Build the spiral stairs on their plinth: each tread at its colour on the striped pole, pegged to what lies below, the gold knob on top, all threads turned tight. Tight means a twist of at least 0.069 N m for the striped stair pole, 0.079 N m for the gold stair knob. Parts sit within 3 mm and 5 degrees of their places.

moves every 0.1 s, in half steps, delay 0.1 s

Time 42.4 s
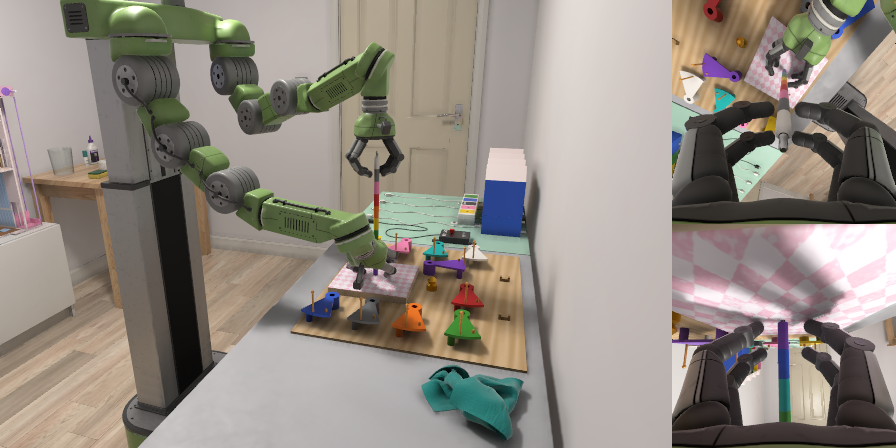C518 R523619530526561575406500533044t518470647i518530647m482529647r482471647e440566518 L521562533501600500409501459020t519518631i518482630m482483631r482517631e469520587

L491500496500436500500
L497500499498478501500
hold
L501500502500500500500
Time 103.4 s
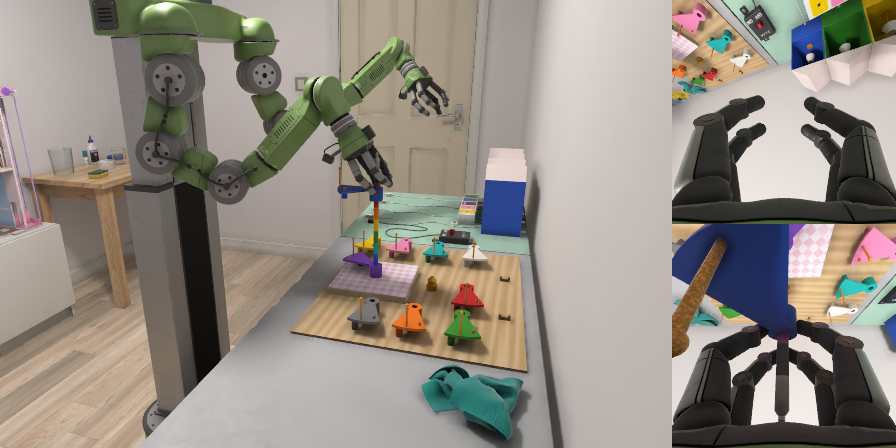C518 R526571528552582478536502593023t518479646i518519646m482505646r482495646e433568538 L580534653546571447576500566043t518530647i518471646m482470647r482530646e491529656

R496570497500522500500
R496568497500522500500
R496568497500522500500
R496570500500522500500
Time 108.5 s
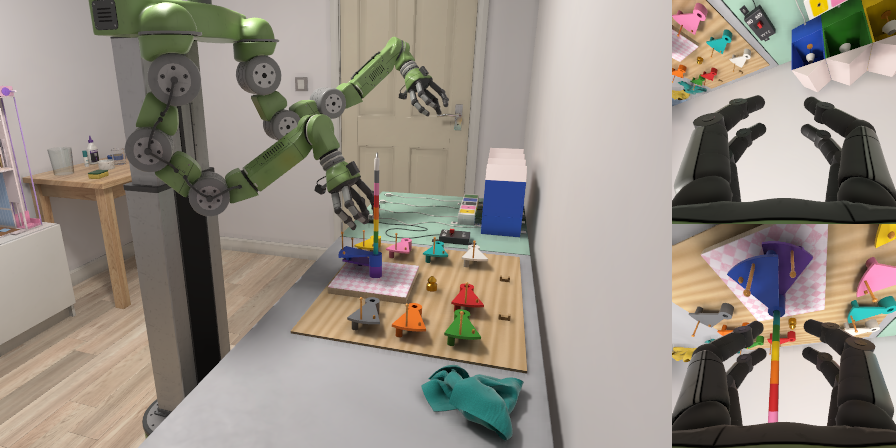C518 R516589541549582470550501586044t518470647i518530647m482530647r482470647e421573541 L580534653546571446576500566043t518530647i518471646m482470647r482530646e491529656

R551506575502444499500
R560514571502438499500
R565518563502436499500
R574520555502436499500
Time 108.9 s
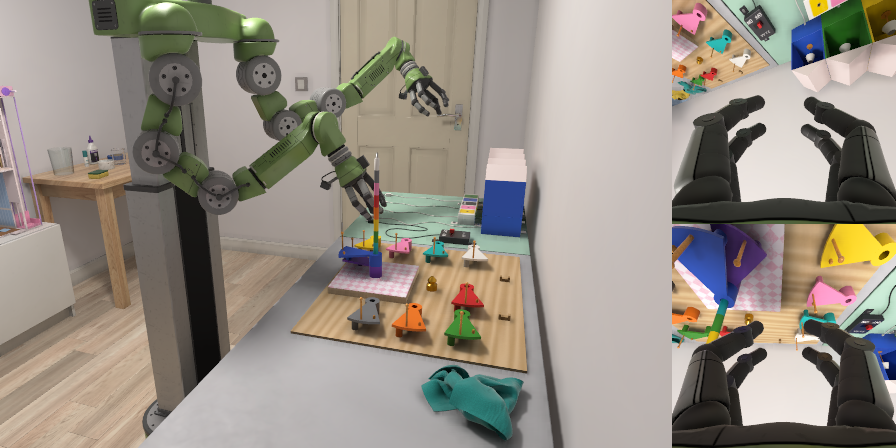C518 R528590558556582493511501599044t518470647i518530647m482530647r482470647e428574543 L580534653546571447576500566043t518530647i518471646m482470647r482530646e491529656

R586524546502438499500
R597530537502444499500
R602536525501450497500
R600540517503454496500
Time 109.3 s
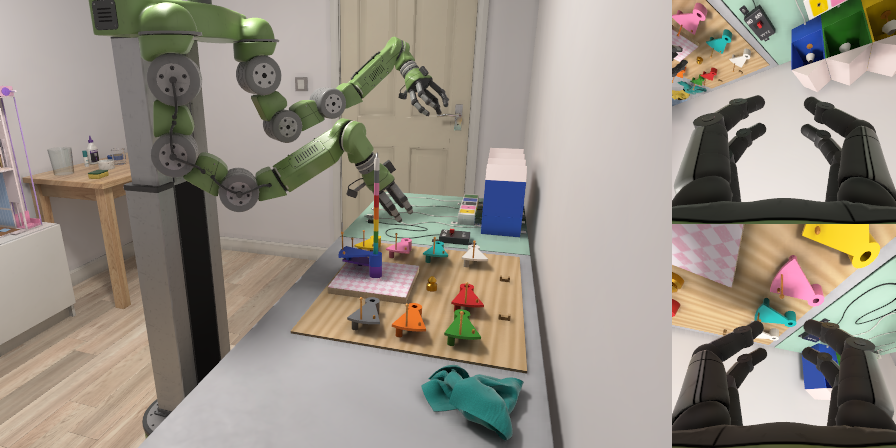C518 R547596568553583517468501595044t518470647i518530647m482530647r482470647e445571543 L580534653546571447575500566043t518530647i518471646m482470647r482530646e491529656

R590544511504456498500
R572544509502456499500
R549538509501460497500
R526526507501470497500
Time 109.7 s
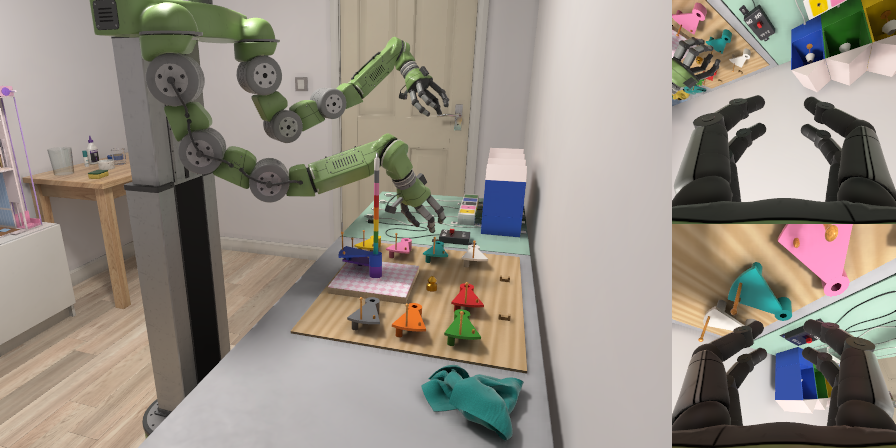C518 R565606572545582535439499579044t518470647i518530647m482530647r482470647e462564542 L580534653546571447575500566043t518530647i518471646m482470647r482530646e491529656

R511514504501480497500
R502506499
hold
hold
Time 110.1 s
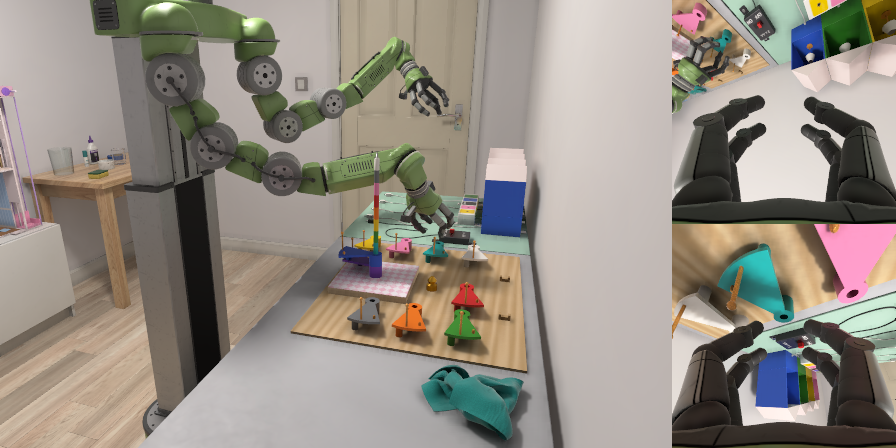C518 R568609573541582540430500571044t518470647i518530647m482530647r482470647e465562541 L580534653546571447576500566043t518530647i518471646m482470647r482530646e491529656

R497498499
hold
hold
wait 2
R504514509
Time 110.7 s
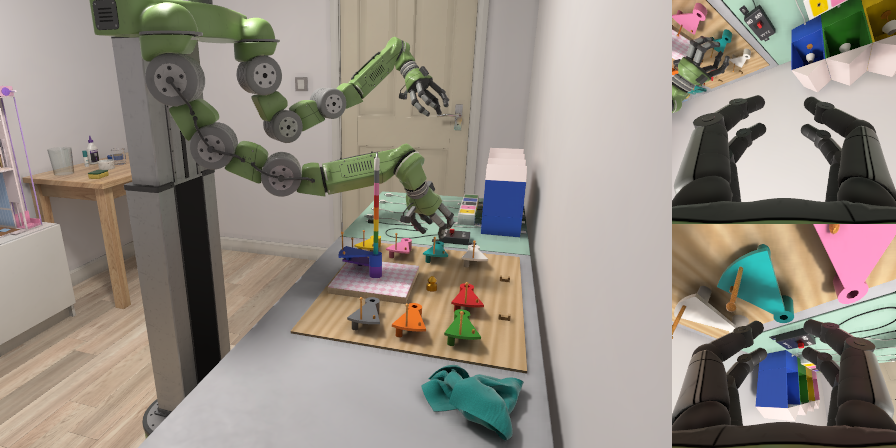C518 R568609573541582540430500571044t518470647i518530647m482530647r482470647e465562542 L580534653546571446576500566043t518530647i518471646m482470647r482530646e491529656

R513532518
R520540521
R519538520500500500500
R513532516
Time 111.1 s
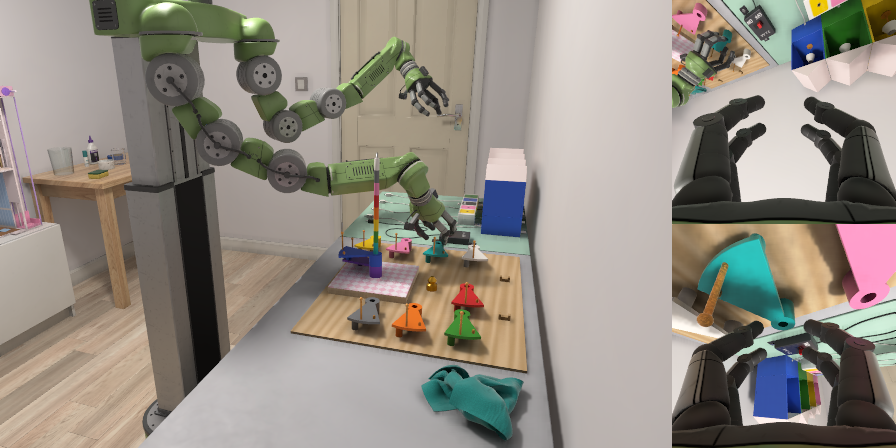C518 R572618578541582540430500571044t518470647i518530647m482530647r482470647e470560544 L580534653546571447576500566043t518530647i518471646m482470647r482530646e491529656

R508524512
R503512505
hold
hold
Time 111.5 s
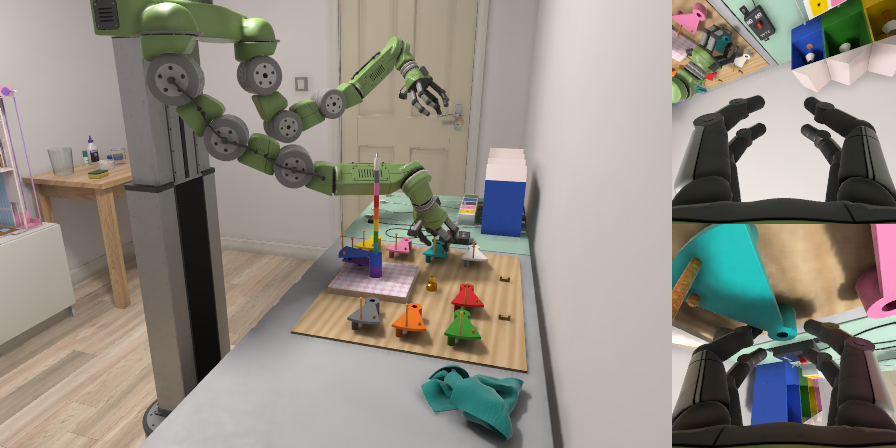C518 R573621580541582540430500571044t518470647i518530647m482530647r482470647e472558545 L580534653546571447576500566043t518530647i518471646m482470647r482530646e491529656

Rt500503500i500497500m500497500r500503500
Rt500505500i500495500m500495500r500505500
Rt500505500i500495500m500495500r500505500
Rt500505500i500495500m500495500r500505500
Rt500505500i500495500m500495500r500505500
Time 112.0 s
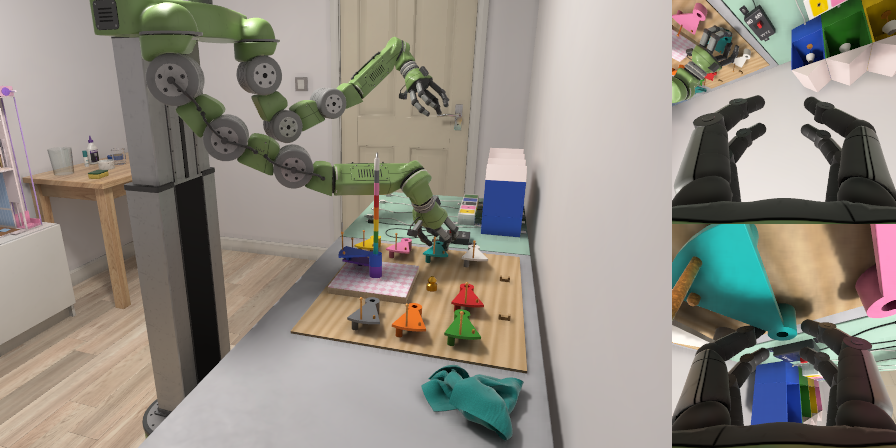C518 R574621580541582540430500571035t518475647i518526647m482526647r482475647e472558545 L580534653546571446576500566043t518530647i518471646m482470647r482530646e491529656

Rt500505500i500495500m500495500r500505500
Rt500505500i500495500m500495500r500505500
Rt501500500i500499500m500495500r500505500
Rt500499500m500495500r500505500
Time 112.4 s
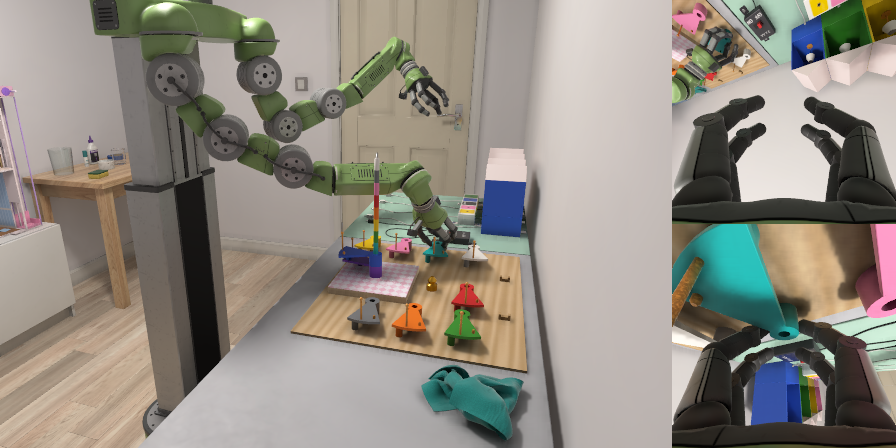C518 R573621580541582540430500571027t518479647i518522647m482520647r482480647e472558545 L580534653546571446576500566043t518530647i518471646m482470647r482530646e491529656

Rm500495500r500505500
Rm500495500r500505500
Rm500495500r500506500
Rm500495500r500506500
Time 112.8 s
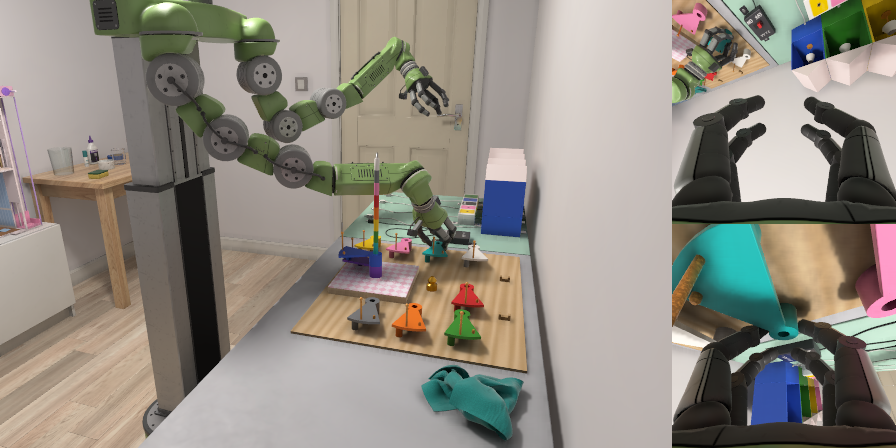C518 R573621580541582540430500571029t518478647i518522647m482514647r482486647e472558545 L580534653546571446576500566043t518530647i518471646m482470647r482530646e491529656

Rm500495500r500506500
Rm500495500r500506500
Rm500495500r500506500
Rm500495500
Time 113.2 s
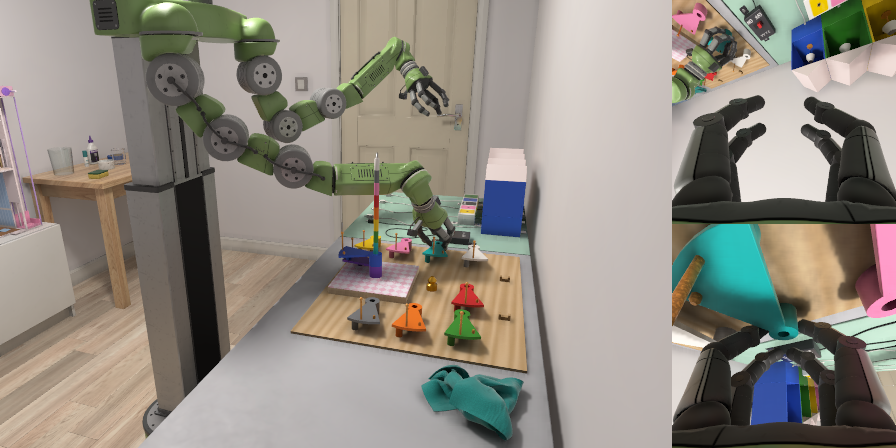C518 R573621580541582540430500571029t518478647i518522647m482509647r482493647e472558545 L580534653546571446576500566043t518530647i518471646m482470647r482530646e491529656

Rt500506498i500491497m500493497r500507496
Rt500515495i500479492m500481490r500519489
Rt500523490i500468485m500471481r500530480
Rt500524489i500467484m500470480r500531479
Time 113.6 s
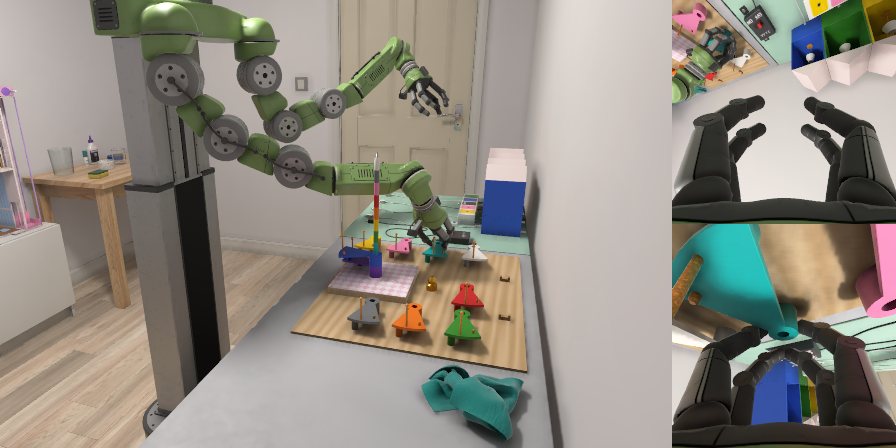C518 R573621580541582540430500571024t518480646i518520646m482506646r482495646e472558545 L580534653546571446576500566043t518530647i518471646m482470647r482530646e491529656

Rt500524489i500467484m500470480r500531479
hold
hold
R497476499
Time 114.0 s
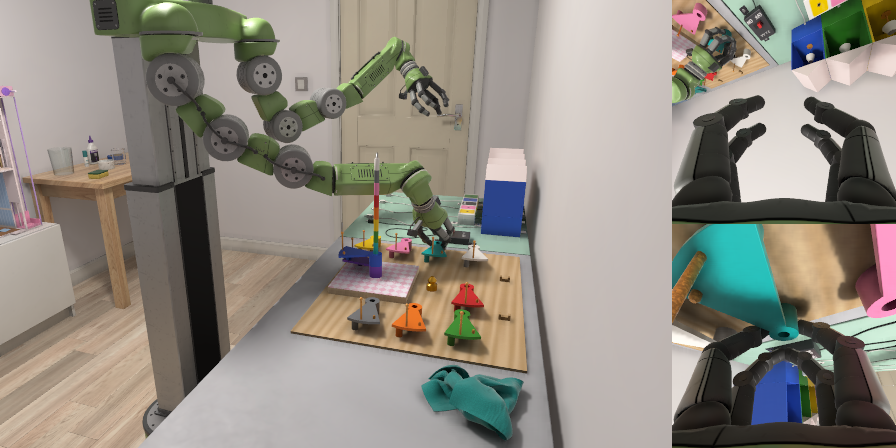C518 R573621580541582540430500571023t518481646i518520646m482505646r482496646e472558545 L580534653546571446576500566043t518530647i518471646m482470647r482530646e491529656

R497452499
R494424501
R487404502500498500500
R479392506
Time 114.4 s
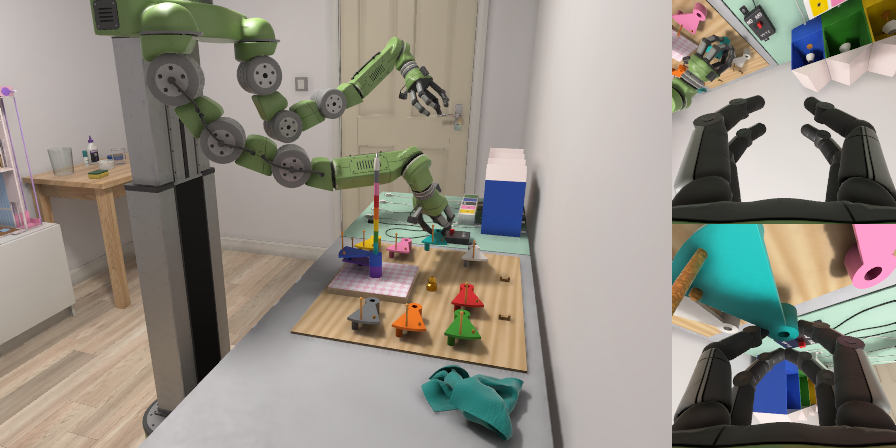C518 R573606580541582540430500571023t518481646i518520646m482505646r482496646e470557545 L580534653546571446576500565043t518530647i518471646m482470647r482530646e491529656

R470390511500496500500
R462386513
R455384513
R453384514
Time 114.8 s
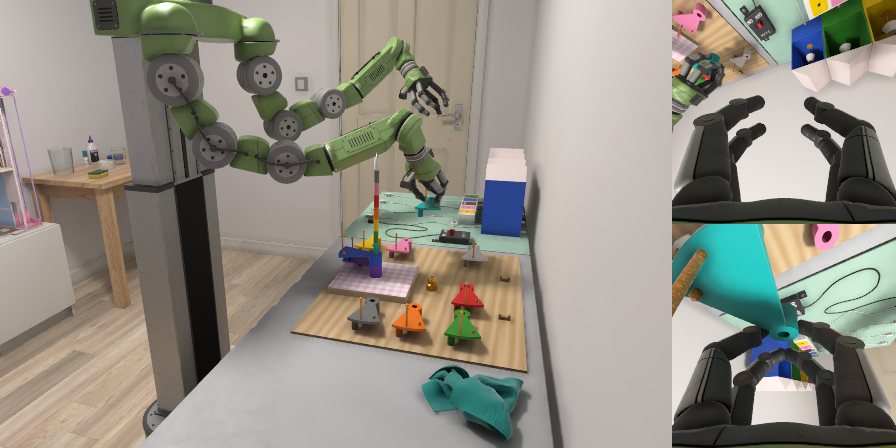C518 R565582582541582541429501570023t518481646i518520646m482505646r482496646e466554546 L580534653546571446576500565043t518530647i518471646m482470647r482530646e491529656

R453384513e503468510
R453384514501500502500e507466510
R456386515501502502500
R462404513
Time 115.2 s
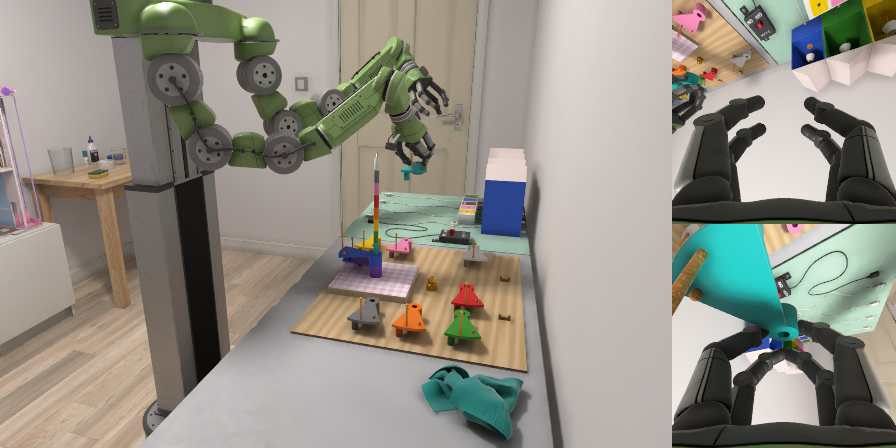C518 R556558586541581541430500571023t518481646i518520646m482505646r482496646e466548548 L580534653546571446576500565043t518530647i518471646m482470647r482530646e491529656

R470428508
R482460504
hold
hold
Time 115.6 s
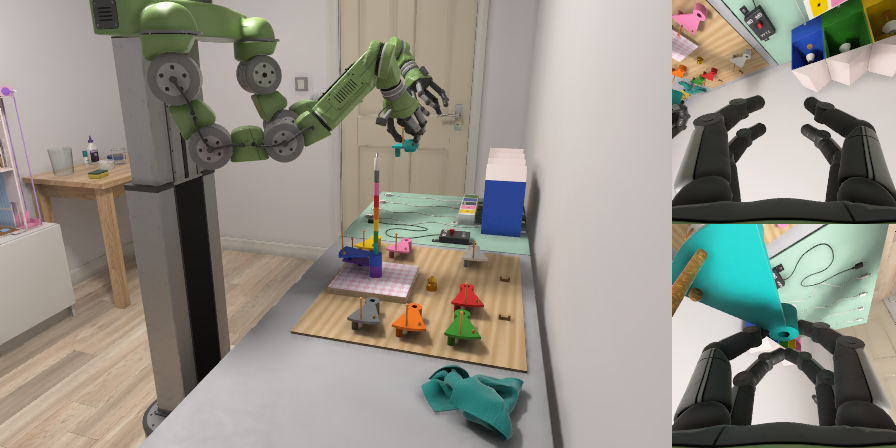C518 R552548587541582541430500571023t518481646i518520646m482505646r482496646e466543549 L580534653546571446576500566043t518530647i518471646m482470647r482530646e491529656

hold
B501496500
B504486500
B508471500
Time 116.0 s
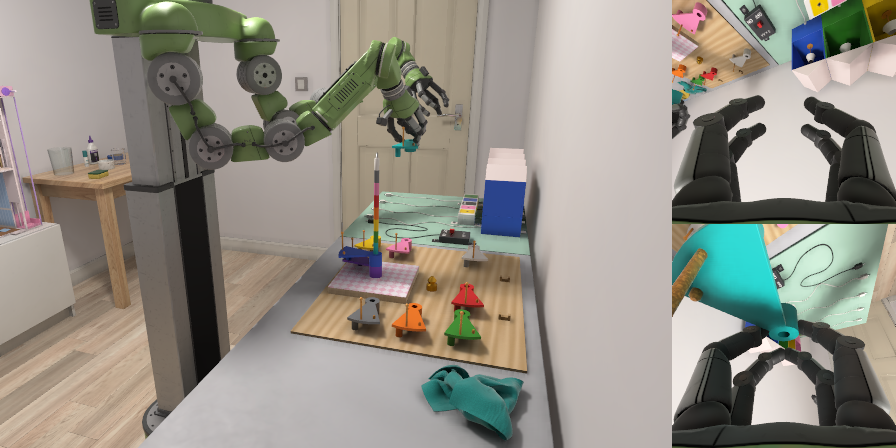C518 R552548586541582540429500571023t518481646i518520646m482505646r482496646e466543546 L580534652546570446576500566043t518530647i518471646m482470647r482530646e491529653

B511458500
B513449500
B514445500
B514445500
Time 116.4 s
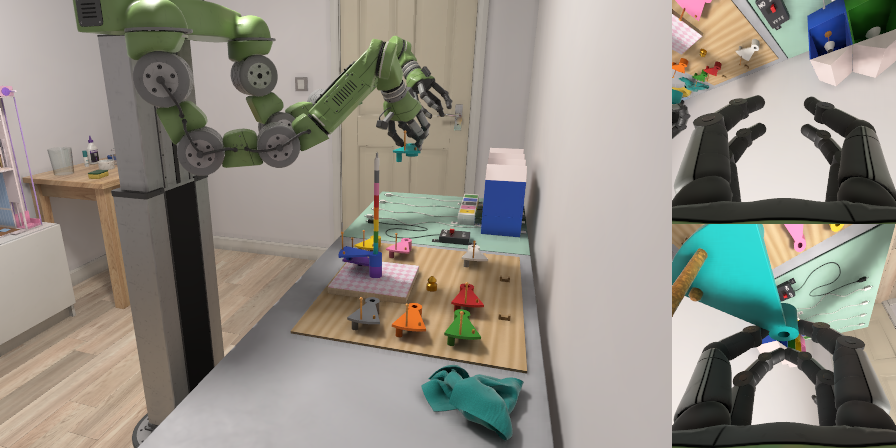C518 R550548562541582541430500571023t518481646i518520646m482505646r482496646e464543524 L578533628546571447576500565043t518530647i518471646m482470647r482530646e489529632

B513452501
B510463501
B506477500
R499498512
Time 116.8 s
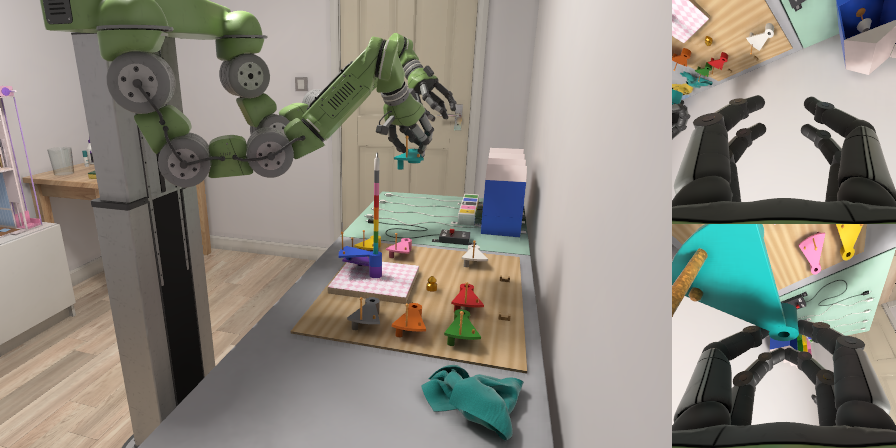C518 R549548544541582541429499571023t518481646i518520646m482505646r482496646e463543508 L576533610546571447575500566043t518530647i518471646m482470647r482530646e488529615

hold
R498498510498502501500
hold
R498500492500500500500
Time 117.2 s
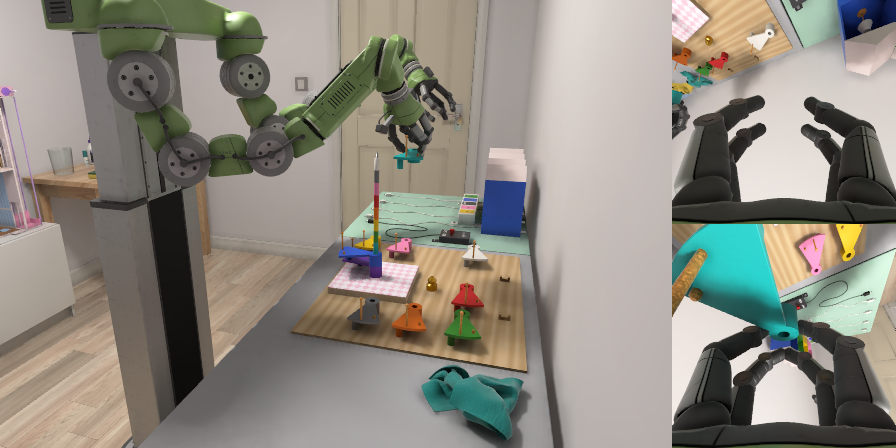C518 R549548547541582540430500571023t518481646i518520646m482505646r482496646e463542508 L577534613546570446575500566043t518530647i518471646m482470647r482530646e488529615

hold
R496498491
hold
hold
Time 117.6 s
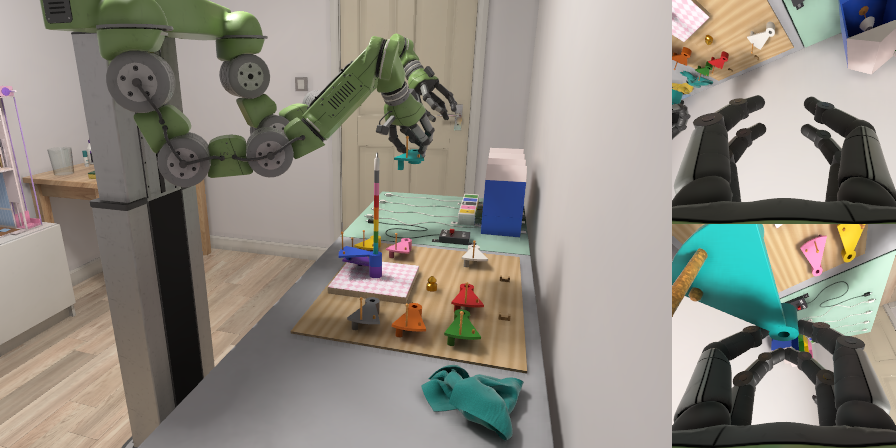C518 R549548545541582541430500571023t518481646i518520646m482505646r482496646e463543507 L577534611546571447576500566043t518530647i518471646m482470647r482530646e488529615

hold
R486476476500512500500
R473452451500524500500
R462442443500532500500
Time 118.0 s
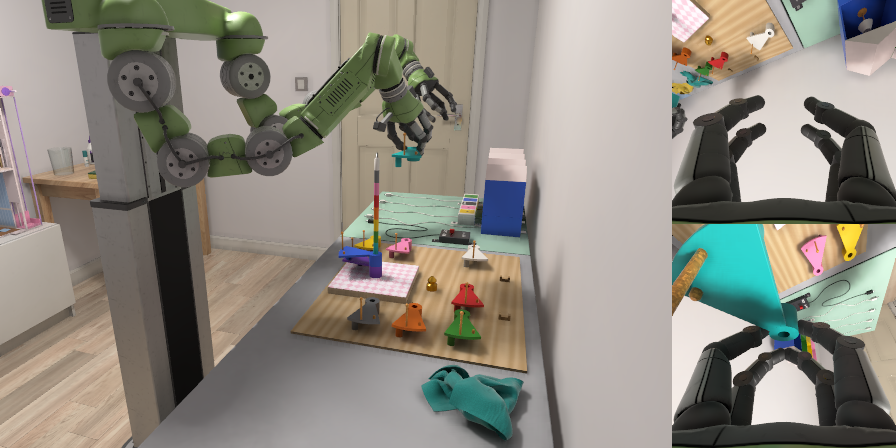C518 R547543541544582537436500577023t518481646i518520646m482505646r482496646e461541506 L577534612546571446575500566043t518530647i518471646m482470647r482530646e488529615

R456444444498538501500
R454454456499532503500
R453466470501524502500
R445480479500520500500
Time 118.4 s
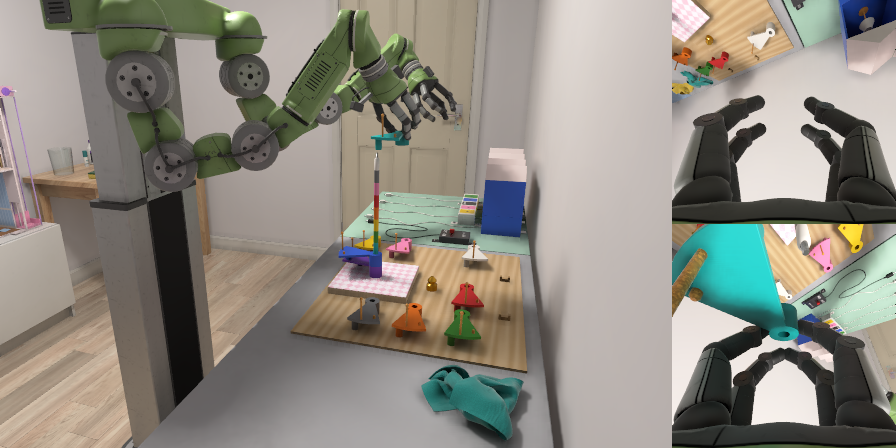C518 R538533531551582526455499589023t518481646i518520646m482505646r482496646e454538505 L576534611546571446576500566043t518530647i518471646m482470647r482530646e488529615

R436494485498520501500
R441510494499524503500
R454520503499528503500
R473514504499518503500
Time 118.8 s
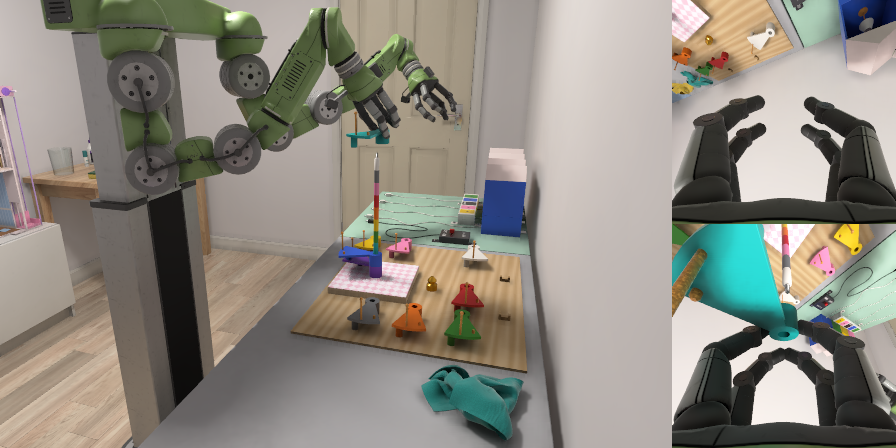C518 R527535530554582516472500596023t518481646i518520646m482505646r482496646e444542506 L576534611546571447576500566043t518530647i518471646m482470647r482530646e488529615

hold
R499500498
R498500496500500500500
hold
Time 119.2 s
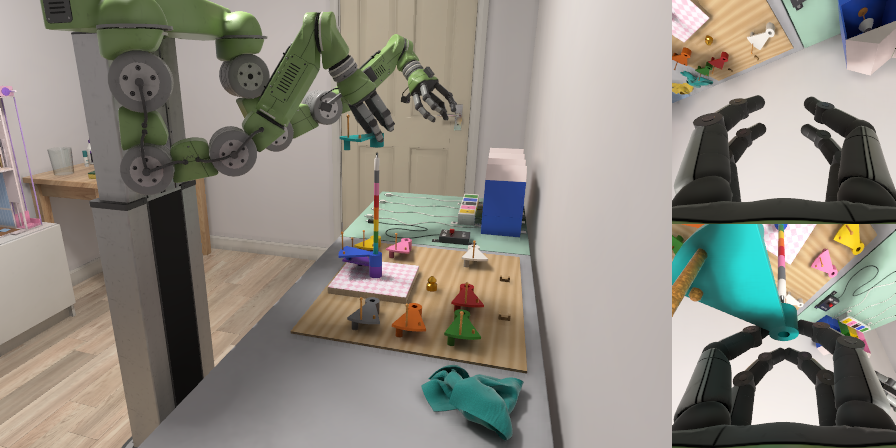C518 R526536530554583514475500597023t518481646i518520646m482505646r482496646e443542507 L577534612546571447575500566043t518530647i518471646m482470647r482530646e488529615

R495498498
hold
hold
R499512498499500503500
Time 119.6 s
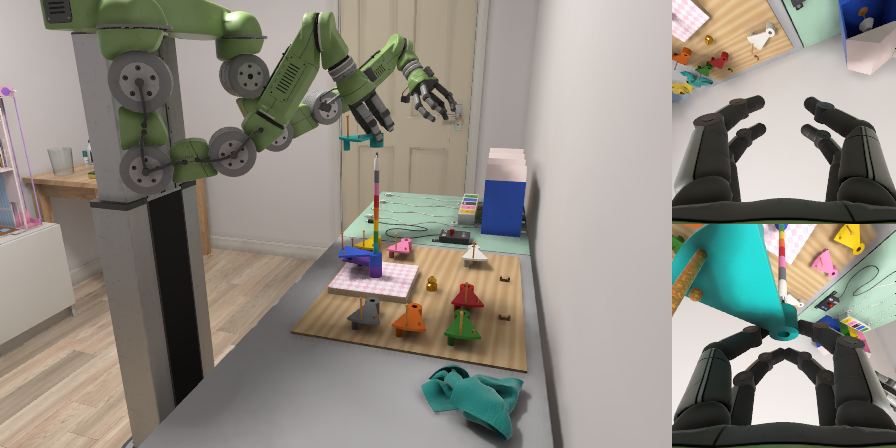C518 R526536530554583514475500597023t518481646i518520646m482505646r482496646e443542507 L576534611546571447575500566043t518530647i518471646m482470647r482530646e488529615

R501524497
R499528498
R496528497
R496526500
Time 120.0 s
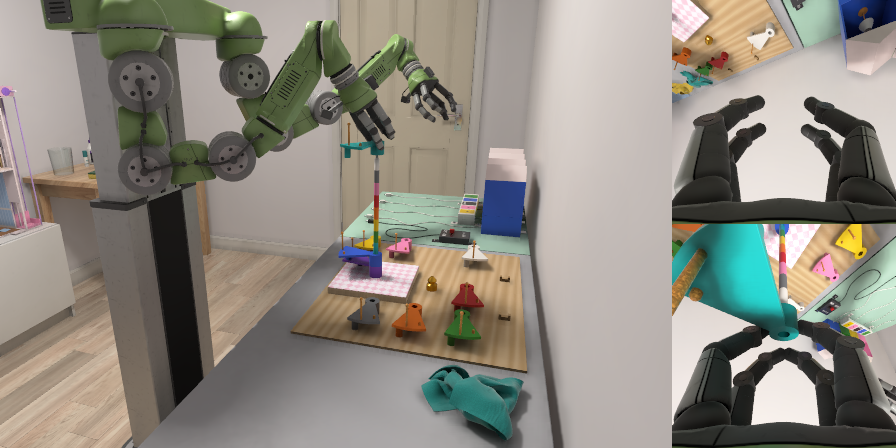C518 R526541530553584514475500597023t518481646i518520646m482505646r482496646e442546506 L577534611546571447576500566043t518530647i518471646m482470647r482530646e488529615

R497528499
R497528499500504500500
R496534497500510500500
R496546497500516500500
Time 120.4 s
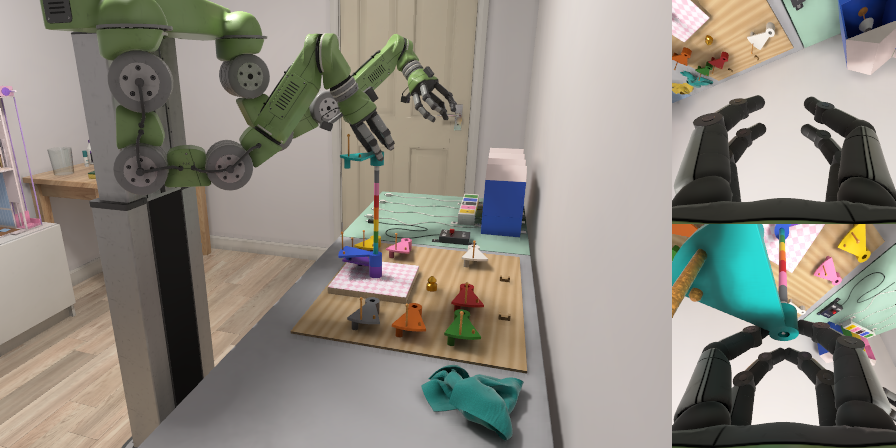C518 R526548530553584512478500598023t518481646i518520646m482505646r482496646e440551506 L577534611546571447576500566043t518530647i518471646m482470647r482530646e488529615

R497558499500520500500
R496566497500524500500
R496568497500526500500
R496568497500526500500
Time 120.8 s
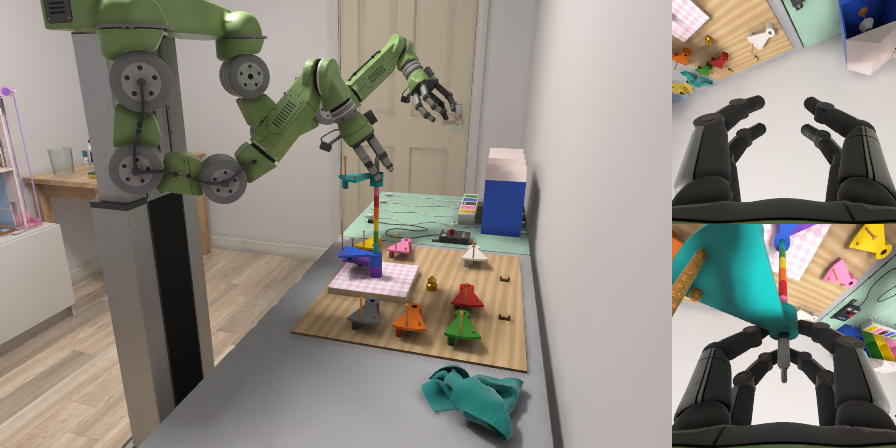C518 R526562529554584503495500600023t518481646i518520646m482505646r482496646e436559507 L577534611546571447576500566043t518530647i518471646m482470647r482530646e488529615

R496568497500524500500
R496568497500524500500
R496568497500526500500
R496568497500526500500
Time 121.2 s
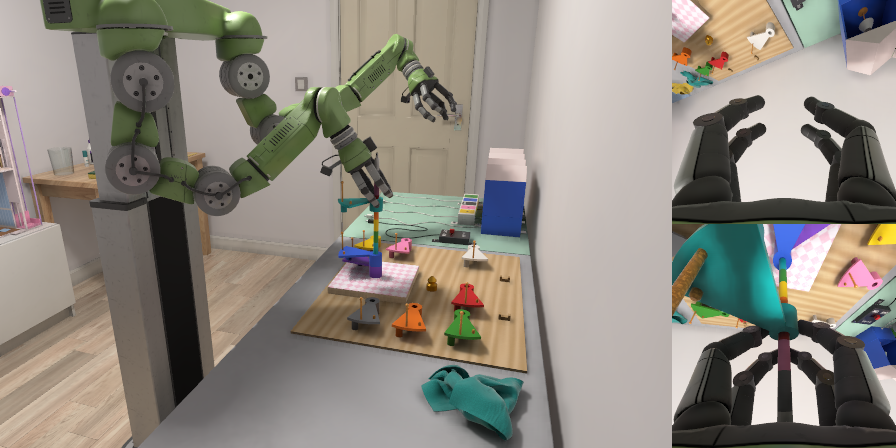C518 R526578528554584492514500599023t518481646i518520646m482505646r482496646e431565507 L577534611546571447575500566043t518530647i518471646m482470647r482530646e488529615

R496568497500524500500
R496564497499516498500
R496558497
R497550499
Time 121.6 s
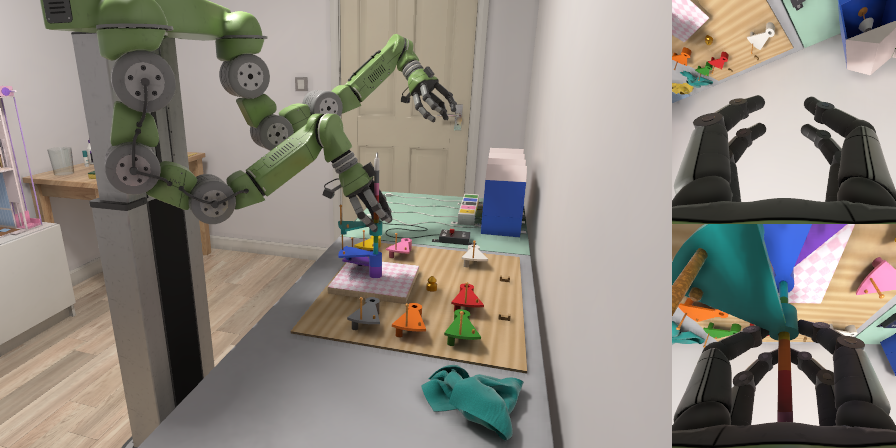C518 R526592528553584485526500596023t518481646i518520646m482505646r482496646e428569507 L577534612546571447575500566043t518530647i518471646m482470647r482530646e488529615

R496544500
R496526500
R497508499502500499500
hold
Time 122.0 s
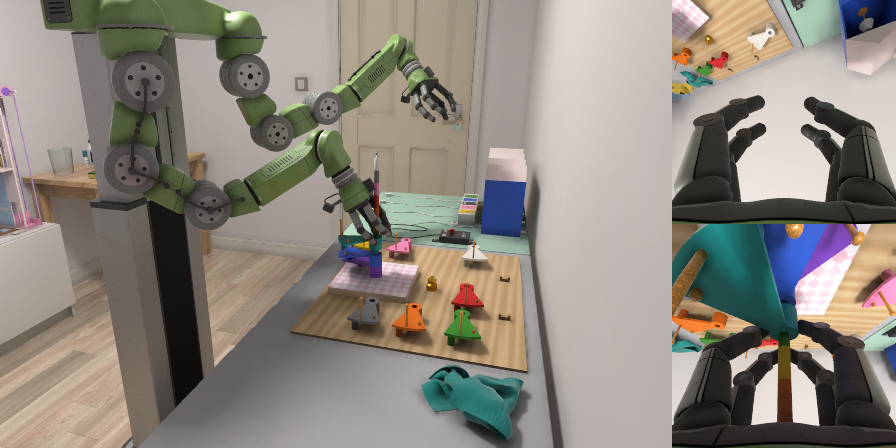C518 R526598528553584486526500596023t518481646i518520646m482505646r482496646e426571506 L577534611546571447575500566043t518530647i518471646m482470647r482530646e488529615

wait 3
R496496497
Re508508503
hold
hold
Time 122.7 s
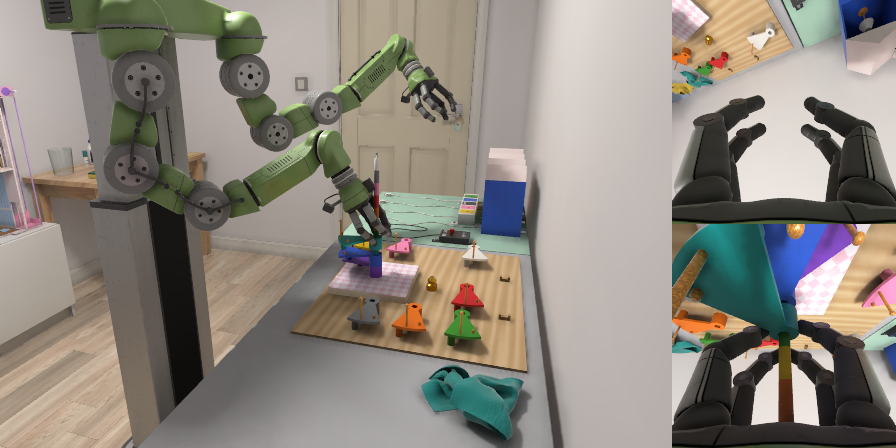C518 R526598528553584486526500596023t518481646i518520646m482505646r482496646e427572506 L577534612546571447575500566043t518530647i518471646m482470647r482530646e488529615

hold
R497504499
R496508497
R498510496
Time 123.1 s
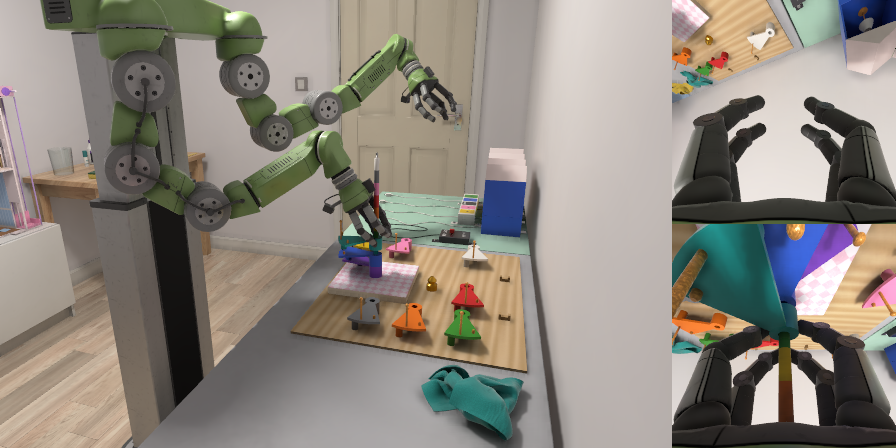C518 R526599528553584486526500596023t518481646i518520646m482505646r482496646e426572506 L577534611546571447575500566043t518530647i518471646m482470647r482530646e488529615

R498510496
R497510499
R497510499
R497508499
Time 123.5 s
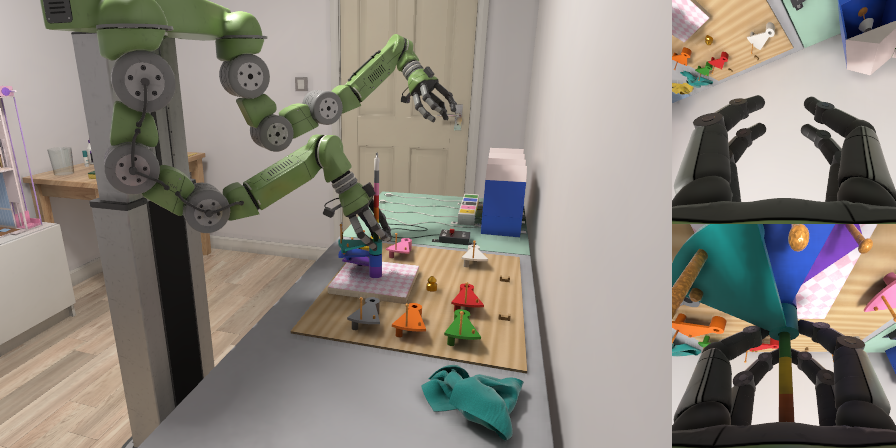C518 R526602528553584486526500596023t518481646i518520646m482505646r482496646e426573505 L577534612546571447575500566043t518530647i518471646m482470647r482530646e488529615

R496504497
hold
R497502499498500501500
hold
hold
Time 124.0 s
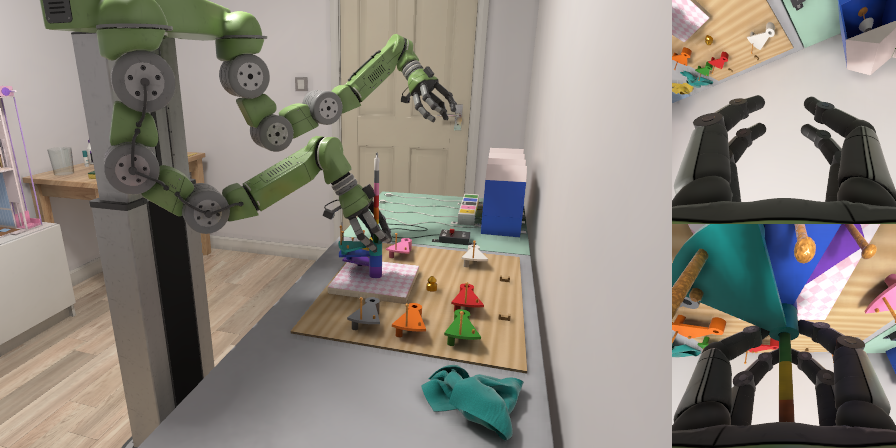C518 R526602528553584485526500596023t518481646i518520646m482505646r482496646e426573505 L577534612546571447575500566043t518530647i518471646m482470647r482530646e488529615

Rt500514495i500478492m500481490r500520489
Rt500502499i500496499m500496498r500504498
R496500497t500499500i500501500m500501500r500499500
Rt500499500i500501500m500501500r500499500
Rt500498500i500501500m500501500r500499500
Rt500498500i500501500m500502500r500498500
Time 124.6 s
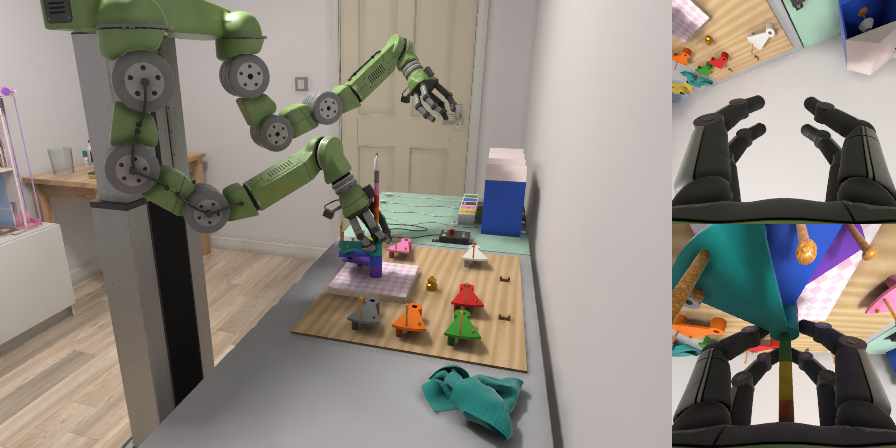C518 R526602528553584485526500596028t518479646i518523647m482508646r482493646e426573505 L577534612546571447575500566043t518530647i518471646m482470647r482530646e488529615

R497498499t500492500i500507500m500510500r500490500
R497494499t500488500i500513499m500521500r500479500
R489484501t500491500i500511500r500479500
R478470504t500497500i500504500
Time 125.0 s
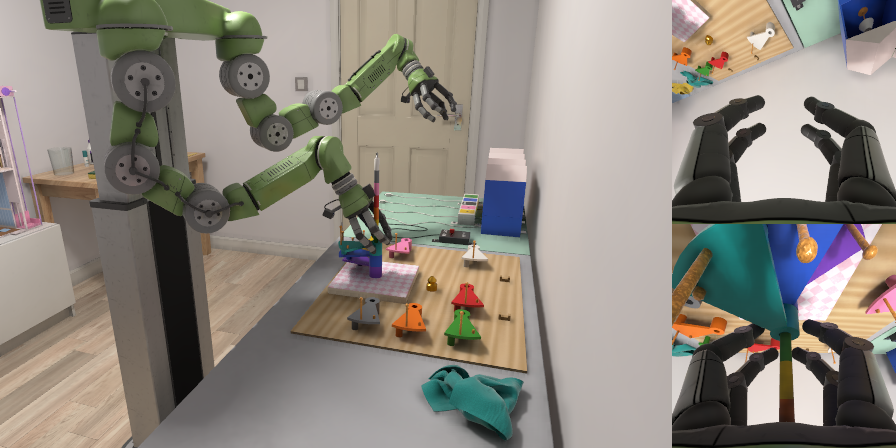C518 R525601528553584485526501596049t518468646i518533646m482524646r482477647e426573505 L577534611546571447576500566043t518530647i518471646m482470647r482530646e488529615

R470458508t500502500i500498500m500506500e494496501
R467450510500498500500i500496500e495496503
R462438510500486500500
R458428510502472499500
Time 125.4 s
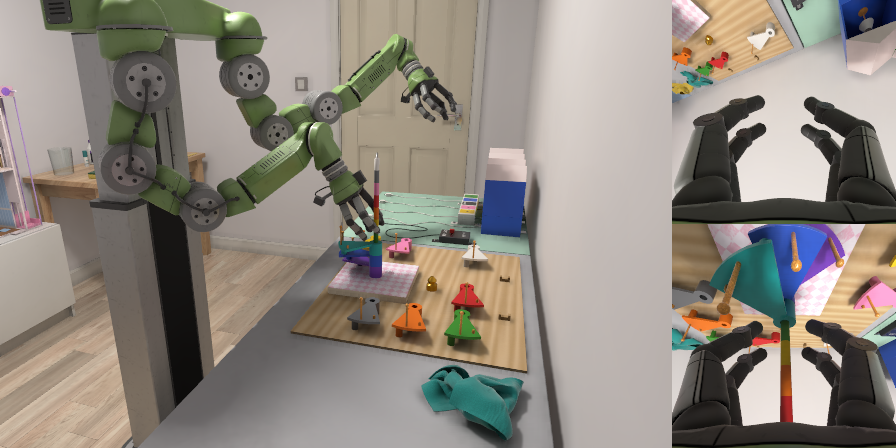C518 R518590530554583488522500598046t518469646i518531646m482530646r482470646e423572505 L577534612546571446576500566043t518530647i518471646m482470647r482530646e488529615

R453420505502462499500
R457416495499456498500
R471426470499458498500
R490444440500464500500
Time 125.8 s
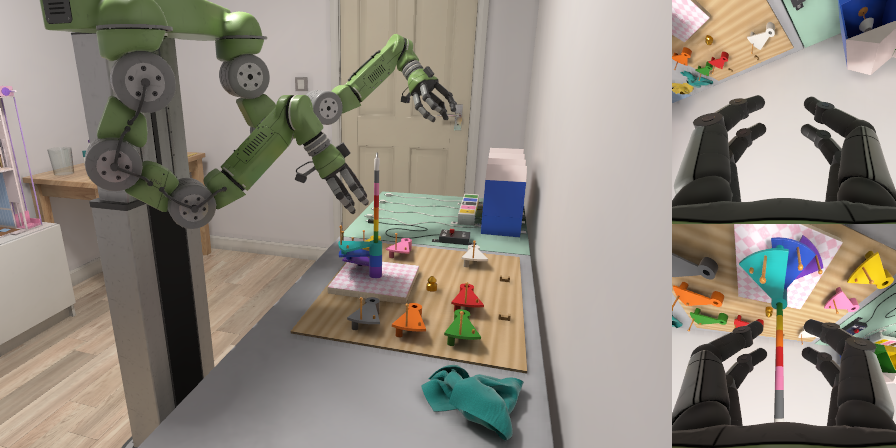C518 R510573529556583504492500600045t518470646i518530646m482530646r482470646e419569501 L576534611546571446576500566043t518530647i518471646m482470647r482530646e488529615

R510468412500474500500
R524490396500480500500
R538512392500482500500
R546526394499482498500
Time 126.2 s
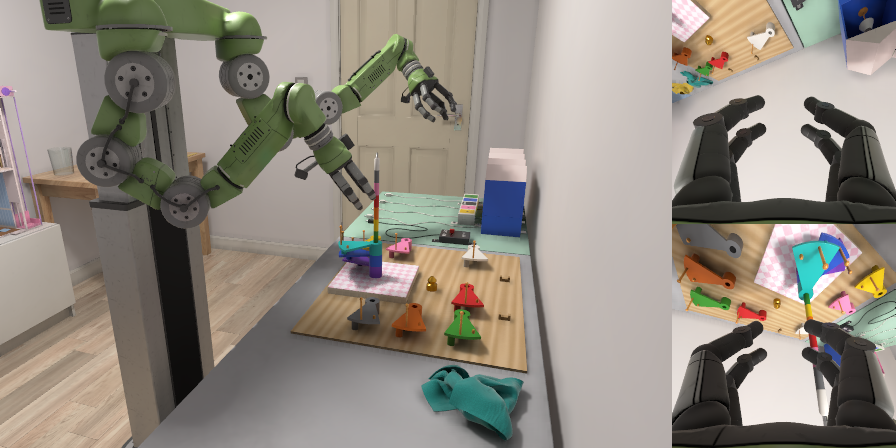C518 R515571508554583515474500597045t518470646i518530646m482530646r482470646e421567496 L577534611546571447576500566043t518530647i518471646m482470647r482530646e488529615

R554536402499480498500
R562544409499478498500
R569550419499476498500
R572556426499476498500
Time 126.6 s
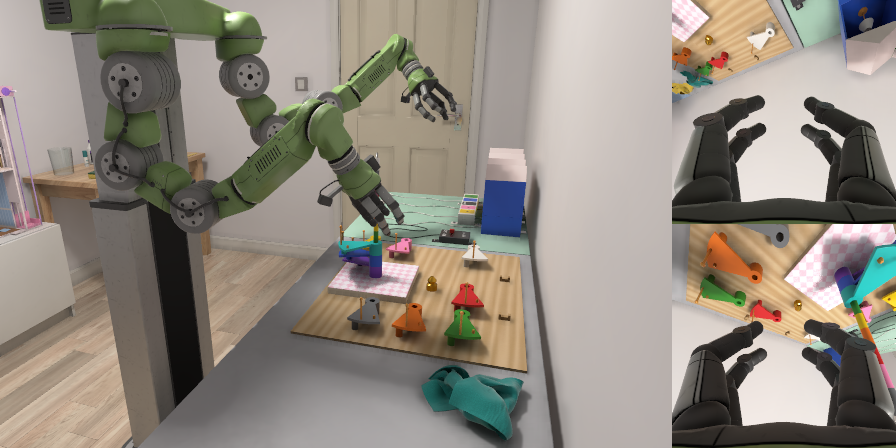C518 R529580489551583524458500591045t518470646i518530646m482530646r482470646e432568489 L577534611546571447575500566043t518530647i518471646m482470647r482530646e488529615

R573560432499474498500
R576564437499472498500
R578566445499472498500
R577568453499474498500
